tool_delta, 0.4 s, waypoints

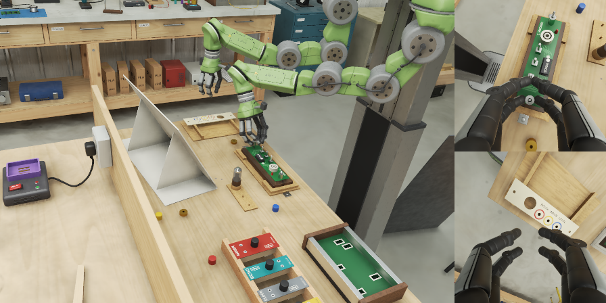R -15 713 1552, 0 100 -1, -49 -1 -87, 27, tips 18 -22 146, 18 22 147, -18 22 147, -18 -22 147. L 173 765 1263, 32 87 -38, -77 0 -64, 0, tips 18 8 146, 18 -5 146, -18 -15 146, -18 14 146. Base. Camera 837, 4 54 84, 100 -8 0

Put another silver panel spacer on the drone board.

R500500500500500500501t500500500i500500500m500499500r500500500 L497499506500500500500t500498500i500504498m500504498r500496499 B500500500
